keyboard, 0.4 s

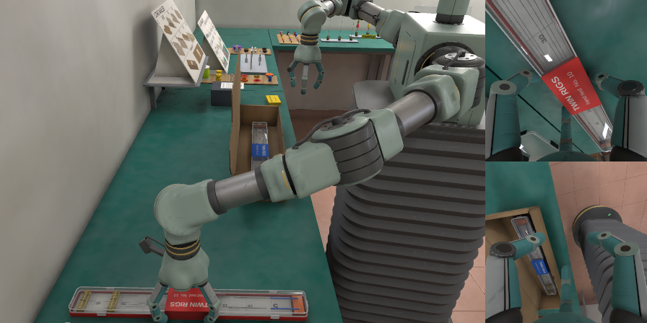R 229 446 1307, 0 100 0, 76 0 -65, 74, tips 0 -45 147, 39 23 147, -39 22 146. L -93 618 498, 0 100 0, 1 0 100, 80, tips 0 48 147, 42 -24 147, -42 -24 147. Base. Camera 1436, 1 50 86, 100 -2 0

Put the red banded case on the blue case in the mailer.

L> x51 thumb 0 -20 -5 index -25 14 -9 middle 25 14 -9
